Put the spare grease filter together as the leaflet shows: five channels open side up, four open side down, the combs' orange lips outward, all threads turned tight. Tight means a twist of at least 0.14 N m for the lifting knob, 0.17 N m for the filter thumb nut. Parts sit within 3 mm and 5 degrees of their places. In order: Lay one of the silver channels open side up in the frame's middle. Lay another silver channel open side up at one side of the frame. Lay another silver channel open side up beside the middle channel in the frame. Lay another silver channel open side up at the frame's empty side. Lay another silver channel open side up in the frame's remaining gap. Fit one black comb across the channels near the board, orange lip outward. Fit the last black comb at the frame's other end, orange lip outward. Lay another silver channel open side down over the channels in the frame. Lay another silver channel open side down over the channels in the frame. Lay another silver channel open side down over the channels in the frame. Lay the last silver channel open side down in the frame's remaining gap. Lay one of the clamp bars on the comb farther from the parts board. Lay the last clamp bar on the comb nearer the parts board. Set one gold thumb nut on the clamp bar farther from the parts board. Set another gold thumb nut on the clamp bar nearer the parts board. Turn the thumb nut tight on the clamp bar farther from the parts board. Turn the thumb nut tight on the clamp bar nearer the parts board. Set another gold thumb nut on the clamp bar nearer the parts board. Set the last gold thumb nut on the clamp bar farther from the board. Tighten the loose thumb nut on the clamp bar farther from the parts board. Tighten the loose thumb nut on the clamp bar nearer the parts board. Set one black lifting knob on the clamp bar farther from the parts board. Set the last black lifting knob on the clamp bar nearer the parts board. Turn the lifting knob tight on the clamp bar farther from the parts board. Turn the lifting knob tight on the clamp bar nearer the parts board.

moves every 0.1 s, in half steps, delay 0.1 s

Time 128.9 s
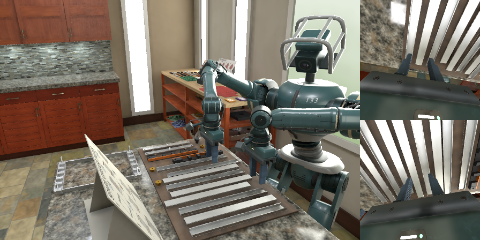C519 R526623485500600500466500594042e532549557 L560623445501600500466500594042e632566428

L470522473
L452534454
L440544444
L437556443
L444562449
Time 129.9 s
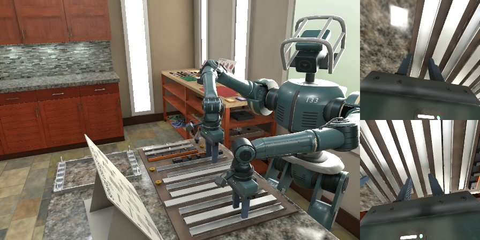C519 R526623485500600500466500594042e532549557 L543643429500600500466500594042e617580436

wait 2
L499510498
L501520497499498503500
L502528499
L502526499
L500522500
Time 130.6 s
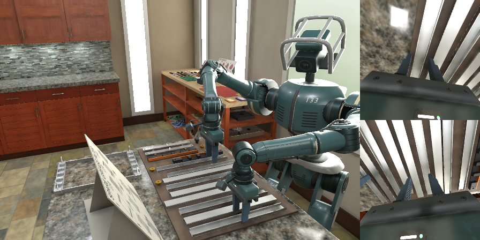C519 R526623485500600500466500594042e532549557 L543646429499600500466500594042e618582435

L500516500
L500508500
hold
hold
L500500500500500500460
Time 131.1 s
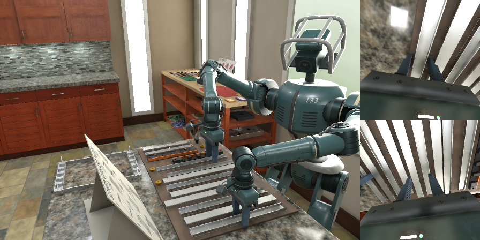C519 R526623485500600500466500594042e532549557 L543650429499600500466500594042e618584435

L500500500500500500460
L500500500500500500464
hold
hold
hold
R502504489 L500490500
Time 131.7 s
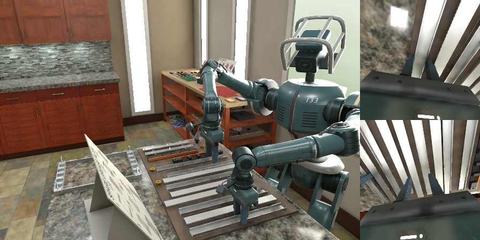C519 R526623485500600500466500594042e532549557 L543650429499600500466500594029e618584435

R508510471498502501500 L500472500
R515518449 L507450497500502500500
R518526429 L525432493500506500500
R521532415 L549430483502514499500
R525534409 L577444473501524497500
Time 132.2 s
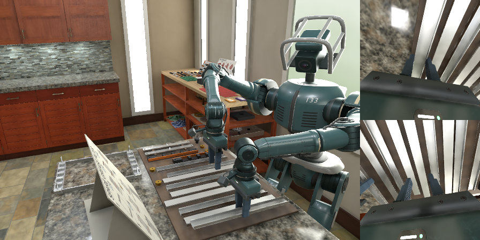C519 R529626475500600499467501594042e535553548 L545640428499600499467500595029e621578433

R524538412500500500500 L595456468501530497500e590466449
R521546421 L600460466502536499500e602470453
R516548442 L601464468501536497500
R508548471 L599466468499532498500
R500534494 L584468472499526498500
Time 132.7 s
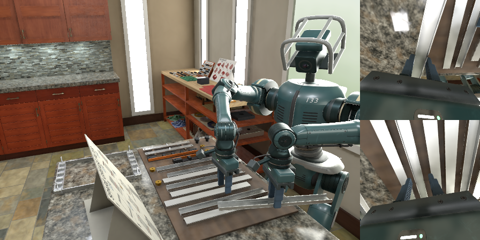C519 R535637454501600500467500594042e544567527 L569628420499600500495500600029e644570421

R498516501 L563476480501518497500
L538486488501510497500
L517494494
L504500499500500500500
hold
